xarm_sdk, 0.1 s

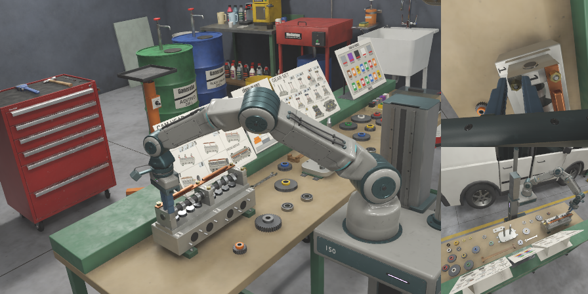R 391 -518 181, 0 1 -100, -20 -98 -1, 20. Base. Camera 1106 507 906, -63 -67 -40, -70 71 -9
arm.set_servo_cartesian([391.1, -518.5, 181.4, -179.6, 0.1, -11.3])
arm.set_gripper_position(155)
base.move(0.0, 0.0, 0.0)

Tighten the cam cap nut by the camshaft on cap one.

arm.set_servo_cartesian([389.7, -518.6, 181.3, -179.6, 0.1, -1.9])
base.move(-0.1, 0.0, 0.0)
